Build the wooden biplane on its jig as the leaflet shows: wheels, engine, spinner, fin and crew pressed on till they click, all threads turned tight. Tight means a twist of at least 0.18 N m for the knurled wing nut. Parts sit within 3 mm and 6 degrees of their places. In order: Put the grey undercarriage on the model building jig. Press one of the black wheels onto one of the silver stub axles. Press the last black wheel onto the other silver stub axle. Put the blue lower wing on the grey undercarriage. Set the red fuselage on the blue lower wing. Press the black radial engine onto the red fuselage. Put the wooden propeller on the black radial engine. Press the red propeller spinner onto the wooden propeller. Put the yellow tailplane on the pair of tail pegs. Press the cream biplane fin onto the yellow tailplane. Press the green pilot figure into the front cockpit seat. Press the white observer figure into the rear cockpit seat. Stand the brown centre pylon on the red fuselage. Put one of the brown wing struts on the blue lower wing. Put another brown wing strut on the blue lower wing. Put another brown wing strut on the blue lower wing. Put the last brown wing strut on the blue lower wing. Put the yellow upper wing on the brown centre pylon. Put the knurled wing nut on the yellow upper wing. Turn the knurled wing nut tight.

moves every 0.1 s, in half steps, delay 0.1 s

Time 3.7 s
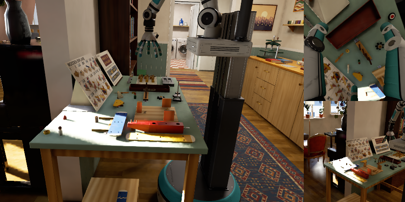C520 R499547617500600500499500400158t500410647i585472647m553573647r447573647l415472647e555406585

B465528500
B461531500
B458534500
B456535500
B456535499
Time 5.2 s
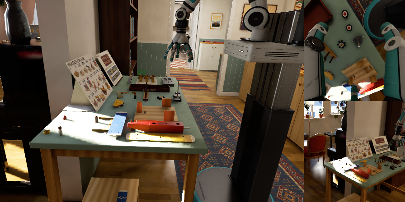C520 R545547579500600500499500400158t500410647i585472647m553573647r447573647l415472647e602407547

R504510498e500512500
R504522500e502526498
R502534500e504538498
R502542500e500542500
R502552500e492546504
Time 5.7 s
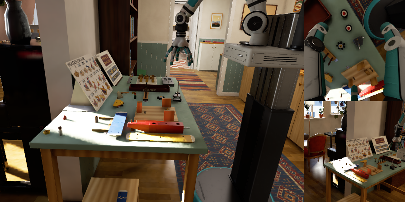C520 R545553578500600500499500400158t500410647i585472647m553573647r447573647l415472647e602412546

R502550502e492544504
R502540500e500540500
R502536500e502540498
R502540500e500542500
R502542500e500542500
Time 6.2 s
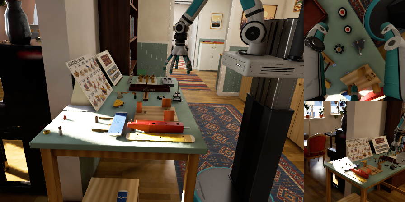C520 R545566578500600500499500400158t500410647i585472647m553573647r447573647l415472647e601423547

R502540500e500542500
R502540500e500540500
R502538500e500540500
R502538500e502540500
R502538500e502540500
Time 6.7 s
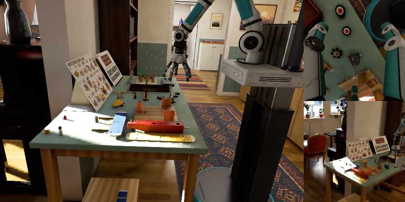C520 R545577578500600500499500400158t500410647i585472647m553573647r447573647l415472647e601435547

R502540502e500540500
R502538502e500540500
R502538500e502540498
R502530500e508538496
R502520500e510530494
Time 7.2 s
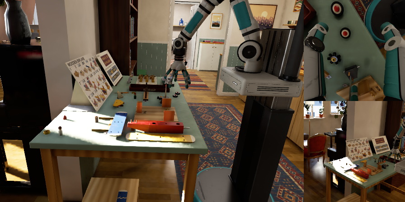C520 R545588578500600500499500400158t500410647i585472647m553573647r447573647l415472647e601446547

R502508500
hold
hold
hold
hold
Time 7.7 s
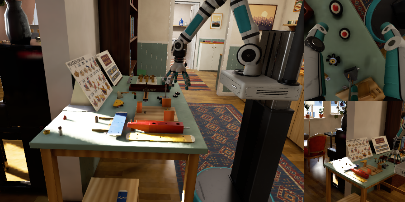C520 R545590578500600500499500400158t500410647i585472647m553573647r447573647l415472647e603450546

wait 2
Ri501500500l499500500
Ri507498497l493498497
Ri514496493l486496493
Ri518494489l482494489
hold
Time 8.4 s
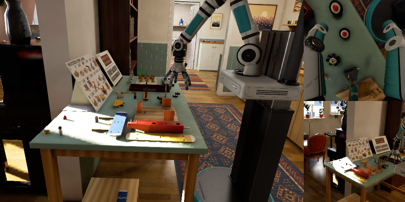C520 R545590578500600500499500400158t500410647i592470644m553573647r447573647l408470644e603450546

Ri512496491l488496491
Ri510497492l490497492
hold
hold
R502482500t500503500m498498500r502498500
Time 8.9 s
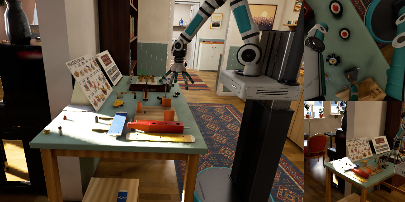C520 R545590578500600500499500400158t500410647i611464631m553573647r447573647l389464631e603450546

R500464500t500506500m496495500r504495500
R500448498500504500500t500509500m495493500r505493500
R498438496500510500500t500510500m494492500r506492500
R494436492500520500500t500509500m494492500r506492500
R490442488500530500500t500507500m494491500r506491500
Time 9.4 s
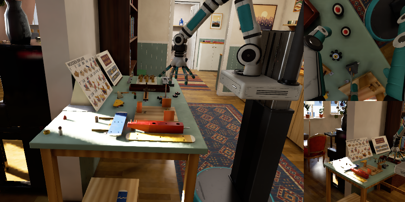C520 R545580578500600500495500400144t500420647i612464630m547565647r453565647l388464630e609447542

R488460486500538500500t500505500m494491500r506491500
R485478484500540500500t500505500m494491500r506491500
R483490485498540500500t500506500m494491500r506491500
R483496485498542500500t500507500m494491500r506491500
R485498484500542500500t500508500m493491500r507491500
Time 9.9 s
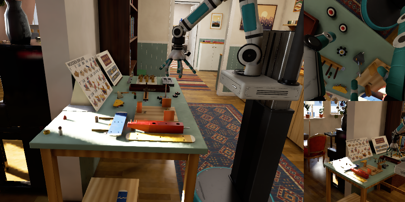C520 R541570574500600500462500407116t500430647i612464630m538552647r462552647l388464630e613445539

R485498482500540500500t500508500m493491500r507491500
R485500482500540500500t500509500m493491500r507491500
R483500485500542500500t500508500m493491500r507491500
R483500485500542502500t500508500m493490500r507490500
R485498484498540502500t500509500m493490500r507490500
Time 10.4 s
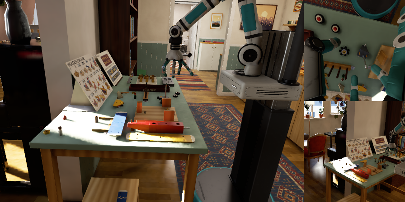C520 R536570569500600501429501430085t500443647i612464630m528538647r472538647l388464630e611446538

R487498484498540500500t500510500m497495500r503495500
R485498484500542500500t500511500m497496500r503496500
R483500485500542500500t500511500
R485500484500540500500t500502499m498498499r502498499
R485500484500540500500t500508497i498500502m495493497r505493497l502500502
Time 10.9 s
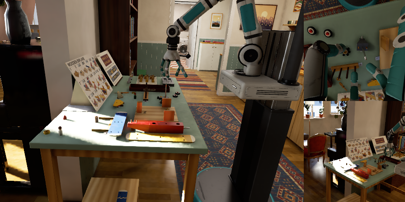C520 R532570565500600500407500463060t500459647i612464630m521529647r479529647l388464630e609447538

R485498484500542502500t500503500i501500499m500500499r500500499l499500499
R485498484500542502500t500503501m501501501r499501501
R485498482500540500500t500500501m500500501r500500501
R485502484498540500500t500507497i499500501m496494498r504494498l501500501
R488506486498538500500t500501500i503498497m501501500r499501500l497498497
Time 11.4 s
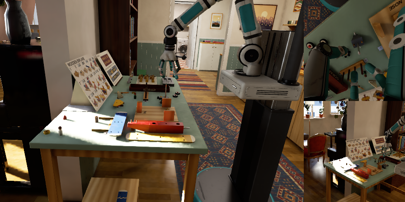C520 R527570560500600501400500501053t500464647i611465631m520527647r480527647l389465631e606447537

R492518490500528500500
R496528494500514502500i502499498l498499498
R500520498500506502500
R502506502
hold
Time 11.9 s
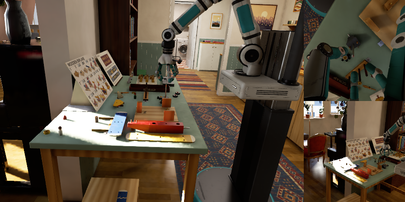C520 R525575557500600500403500523054t500465647i613463629m520528646r480528646l387463629e602449538

hold
R502498500500508500500
R502498500498522500500
R502496502498542500500
R504494502498558500500
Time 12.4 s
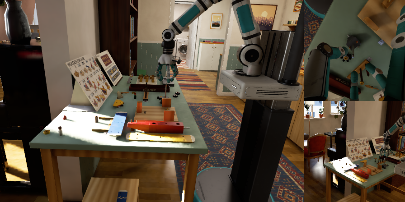C520 R525575557500600500405500530054t500465647i613463629m521528646r479528646l387463629e602449538

R504494502498568500500
R504494502498572500500
R504494502498574500500
R504494502496574500500
R504494502496574498500
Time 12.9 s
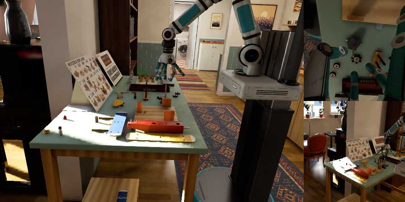C520 R525574557499600498441501581054t500465647i613463629m521528646r479528646l387463629e603448538

R504494502498574498500
R504496502498576498500
R504496502496576498500
R504494502496574498500
R502494502498574498500
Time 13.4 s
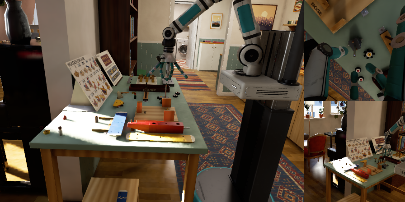C520 R526573558499600496509504600054t500465647i613463629m521528646r479528646l387463629e604448538

R504494500498574496500
R504494502496574496500
R504494502496574496500
R502494502496574496500
R502494502498574496500
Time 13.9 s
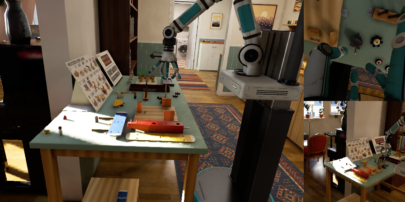C520 R526572558499600493571505570054t500465647i613463629m521528646r479528646l387463629e604448538

R504494502498574496500
R504494500496574494500
R504494500496574494500
R504498502496566494500
R504504502498554496500
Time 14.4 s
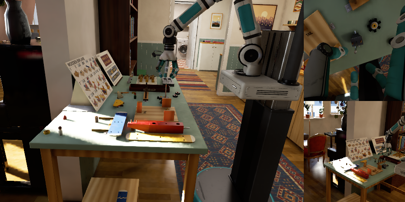C520 R526571558498600491600502506054t500465647i613463629m521528646r479528646l387463629e605448538

R502518500498534498500
R502528498500516500500
R502520498
R502506500500500500500
hold
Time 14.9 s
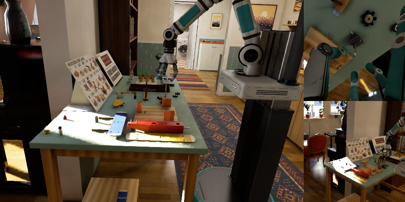C520 R526575557498600491598500478054t500465647i613463629m521528646r479528646l387463629e603448539

hold
R502514500
R502532500
R502550500
R502562502500502500500
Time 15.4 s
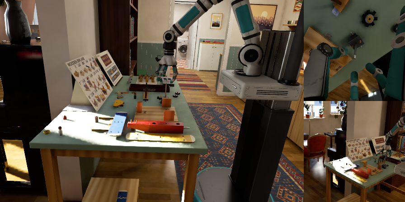C520 R526579557498600491598500478054t500465647i613463629m521528646r479528646l387463629e601449540

R502568502
R502568500
R502566500
R504562500
R504546502
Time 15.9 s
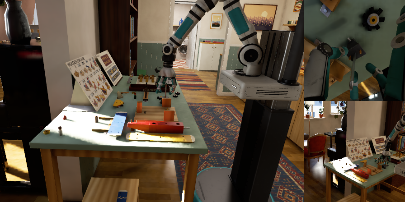C520 R526597557498600491597500477054t500465647i613463629m521528646r479528646l387463629e588456544

R502530502
R502514500
hold
R502498500
Rt500502500m499499500r501499500
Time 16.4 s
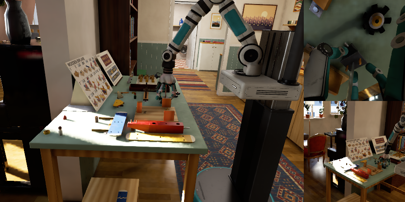C520 R527605557498600491597500477054t500465647i613463629m521528646r479528646l387463629e584459546

Rt500505500m497496500r503496500
Rt500508500m495493500r505494500
Rt500510500m494492500r506492500
Rt500506500m497496500r503496500
Rt500503498i499501501m499498499r501498499l501501501
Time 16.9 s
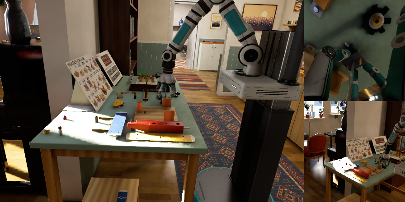C520 R526605557498600491597500477039t500473647i613463629m516522647r484522647l387463629e584459546

Rt500504497i496502504m498497498r502497498l504502504
Ri494502506l506502506
Rt500507498i494502505m497495498r503495498l506502505
R502494500i494502505l506502505
R502486500i494502505l506502505
R502472500i494502504l506502504
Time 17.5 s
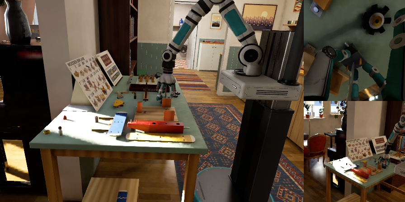C520 R527605557498600491597500477037t500473647i606466636m515522646r485522646l394466636e584459545

R502464502i497501502m498495498l503501502
R502464502
R502472500i497501502r502495498l503501502
R500484500
hold
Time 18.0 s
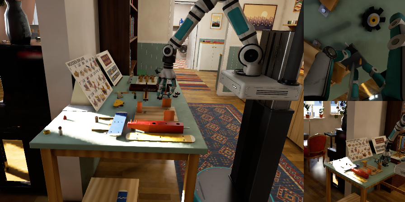C520 R527597557498600491597500477037t500473647i600468639m515522646r485522646l400468639e589455544

R502498502
hold
R502496500500498500500
R502488490500490500500
R501476480502476500500
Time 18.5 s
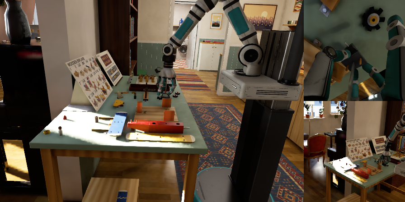C520 R527596557498600491598500479037t500473647i598468641m515522646r485522646l402468641e589455544

R501456462502456502500
R500444444502440502500m499495498r501495498
R500444434504428500500
R498454432504424498500
R496470432502424498500
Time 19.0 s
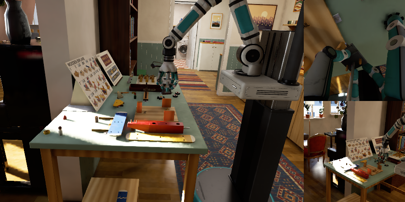C520 R526584544502600494595500530037t500473647i598468641m515521646r485522646l402468641e597451537

R498486432500424498500
R500496432498424498500
R500504432498424498500
R500514432498424498500
R500524434496424496500
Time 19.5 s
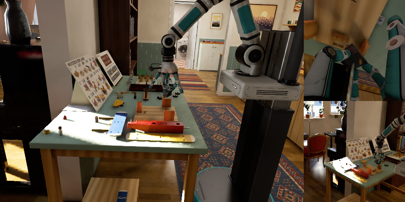C520 R526582525507600498551498586037t500473647i598468641m515521646r485522646l402468641e597450529

R500532442496432496500
R498534452496444496500
R501534470498466498500
R504534488498486500500
R502520500498496500500t500507497m500495499r500495499
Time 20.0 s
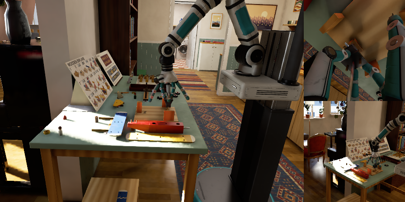C520 R526592512511599501503499600037t500473647i598468641m515521646r485522646l402468641e589455523

R502506502
R502498502
hold
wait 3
R500498504
hold
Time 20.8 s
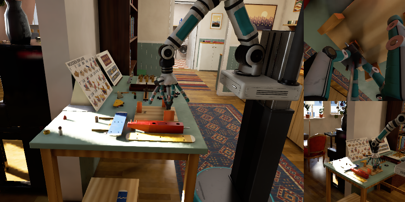C520 R526593512511599500503500600037t500473647i598468641m516521647r484521647l402468641e587456523

R502498502
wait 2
R502502502500500502500
R502508504
R502510504
R502508502
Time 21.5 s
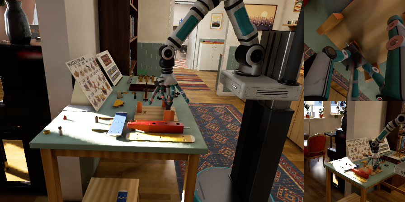C520 R526594512510599500503500600037t500473647i598468641m516521647r484521647l402468641e586456523

R502506502
R502506502
R502504502
hold
hold
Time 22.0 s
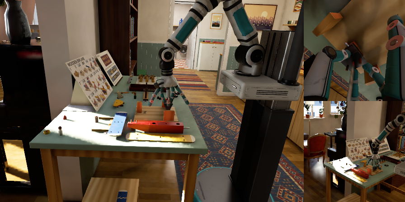C520 R525597512510599500503500600037t500473647i598468641m516521647r484522647l402468641e585457523

R502504502
R502510502
R502508502
R502502502
hold
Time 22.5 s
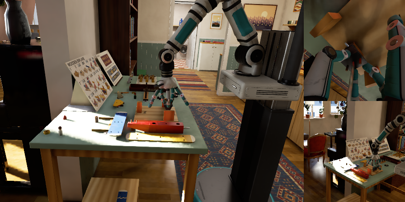C520 R525598512510599500503500600037t500473647i598468641m516521647r484521647l402468641e584458522

hold
Rt500504499m500497499r500498499
Rt500501500m499500500r500500501
Rt500499500m500501500r500501500
Rm501501500r499501500
Rt500499500
Rt500499500m502501500r498501500
Rt500495500i501500499m503504500r497504500l499500499
Rt500493500i508497494m504506500r496505500l492497494
Ri511496492l489496492
Ri511496491l488496491
Ri508498493l492498493
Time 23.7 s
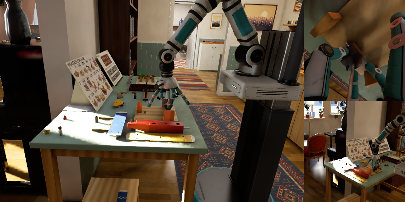C520 R525598512510599500503500600052t500465647i604466637m520527647r480527647l396466637e584458522

Ri504499496l495499496
R502492502i502499498l497499497
R500480502
R498458502
R494430502t500501499l497499497
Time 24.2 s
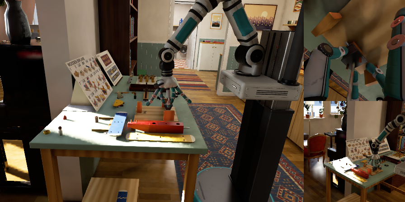C520 R525597512510599500503500600055t500464647i607465634m521529647r480528647l390464632e585457523

R492408502
R492400502
R494412502
R496438502
R498466502
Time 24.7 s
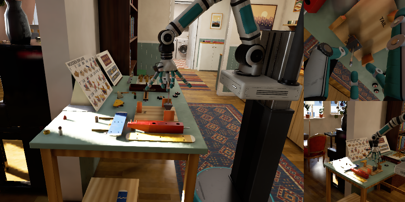C520 R523574512510600500503500600054t500465646i607465634m521529647r480528647l389464631e597450525

R500486502
hold
hold
hold
R509492516498492500500t500496500m502502499r498503499
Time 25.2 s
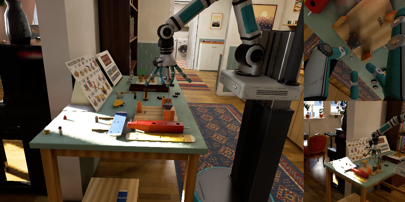C520 R523570512510599500503500600054t500465646i607465634m521529647r480528647l389464631e599450525

R517484535498484502500t500493500m504505499r496506499
R530480567498470504500t500490500m505508500r494508500
R541482593496456504500t500490500m506509500r494509500
R548488609496448504500
R550496616496446504500
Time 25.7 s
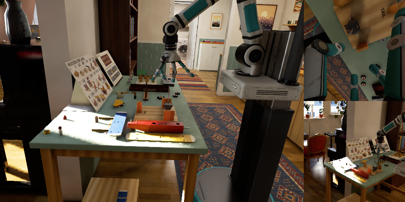C520 R529566528507600500476502597075t500454647i607465634m526537646r474537646l389464631e607447529

R550500618498444502500m501501500r499501500
R550502618498444504500
R550514614498444504500
R550530612500446504500
R545550607500450504500
